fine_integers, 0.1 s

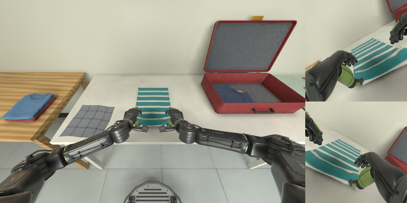R 485 -91 80, 37 20 -91, 93 -1 37, 56, tips 15 12 125, 21 82 126, 4 82 125, -12 82 121, -27 85 109. L 487 81 81, 37 -20 -91, -93 0 -38, 56, tips 15 -12 124, 21 -82 125, 4 -82 125, -13 -83 122, -28 -85 109. Base. Head 0 46. Camera 103 0 626, 69 0 -72, 0 -100 0
48522,-9142,7997,20542,21156,6152,5572,1484,1155,12463,2135,8210,12577,376,8244,12546,-1235,8225,12136,-2738,8545,10916,48662,8084,8058,-20399,21284,-6199,5571,1470,-1153,12418,2091,-8232,12489,384,-8216,12503,-1265,-8279,12172,-2765,-8527,10926,0,0,0,7,8009

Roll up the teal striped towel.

47773,-9149,7956,20027,20774,6763,5715,1498,1059,12460,2132,8276,12576,380,8312,12549,-1233,8278,12137,-2704,8564,10918,47913,8077,8018,-19882,20899,-6801,5720,1481,-1062,12416,2088,-8289,12488,388,-8290,12506,-1262,-8343,12172,-2784,-8558,10929,-3,-2,1,7,7991
